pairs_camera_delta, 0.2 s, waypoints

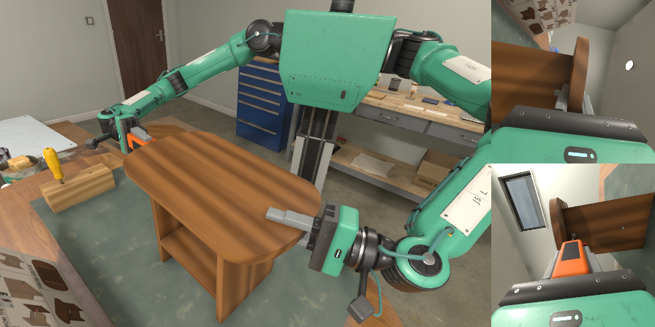R -258 -43 672, 74 38 -55, -7 86 51, 42. L 46 95 425, -93 -25 27, 7 -84 -53, 18. Base. Camera 772, 6 -85 -53

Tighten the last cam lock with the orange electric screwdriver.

R: position x=-36 y=-19 z=+27 rotation rx=+1.0 ry=+0.7 rz=+0.0 grip=-10 | L: position x=-3 y=+3 z=+5 rotation rx=-0.1 ry=+0.0 rz=-0.4 grip=-18 | base forward=+0 left=+0 turn_left=+0.1
